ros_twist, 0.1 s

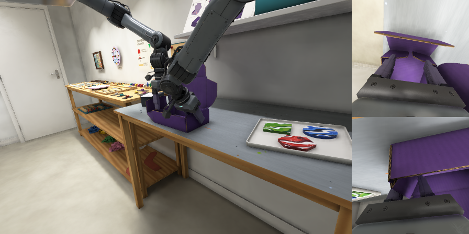R 407 -111 837, 59 5 -81, -6 100 1, 38. L 392 85 872, -1 0 -100, 100 3 -1, 75. Base. Camera -108 -612 1083, 60 74 -31, 76 -65 -9

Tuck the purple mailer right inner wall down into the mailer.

right_twist: {linear: {x: 0.012, y: 0.007, z: -0.026}, angular: {x: -0.03, y: -0.19, z: 0.02}}
right_gripper: {position: 0.035}
left_twist: {linear: {x: 0.000, y: 0.000, z: 0.000}, angular: {x: 0.00, y: 0.00, z: 0.00}}
left_gripper: {position: 0.076}
cmd_vel: {linear: {x: 0.000, y: 0.000}, angular: {z: 0.00}}
